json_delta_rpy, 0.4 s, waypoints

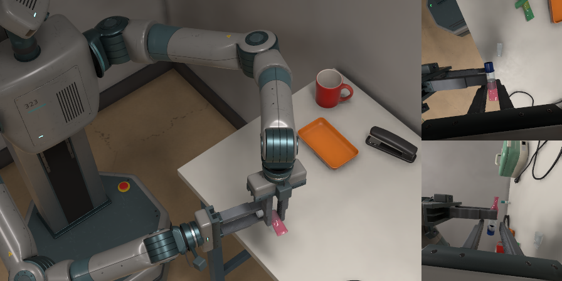R 698 243 189, 27 96 -2, -2 -1 -100, 44. L 733 252 190, 5 -8 -100, 24 97 -6, 25. Camera 1368 -323 1628, -51 33 -80, 61 79 -6

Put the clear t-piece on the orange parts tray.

{"right": {"position": {"x": -1.7, "y": -3.9, "z": 0.3}, "rotation": {"roll": 0.1, "pitch": -0.2, "yaw": 0.0}}, "left": {"position": {"x": -1.0, "y": 0.4, "z": 0.1}, "rotation": {"roll": -0.1, "pitch": 0.0, "yaw": 0.1}, "grip": 0.11}}
